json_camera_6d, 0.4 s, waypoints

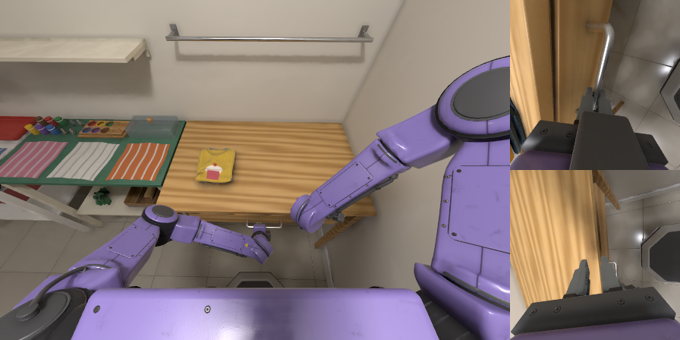R 180 155 644, 21 22 95, 5 97 -24, 23. L 19 265 820, 1 -5 100, -1 100 5, 12. Base. Head 0 54. Camera 1549, 0 -58 -81
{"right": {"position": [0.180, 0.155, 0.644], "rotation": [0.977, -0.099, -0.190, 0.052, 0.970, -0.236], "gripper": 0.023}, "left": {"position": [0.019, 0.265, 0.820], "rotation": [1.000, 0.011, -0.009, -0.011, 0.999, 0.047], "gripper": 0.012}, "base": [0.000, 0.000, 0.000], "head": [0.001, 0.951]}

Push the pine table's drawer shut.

{"right": {"position": [0.180, 0.155, 0.644], "rotation": [0.977, -0.099, -0.191, 0.052, 0.970, -0.236], "gripper": 0.023}, "left": {"position": [0.018, 0.262, 0.823], "rotation": [1.000, 0.012, -0.009, -0.011, 0.998, 0.056], "gripper": 0.009}, "base": [0.000, 0.000, 0.001], "head": [0.003, 0.950]}
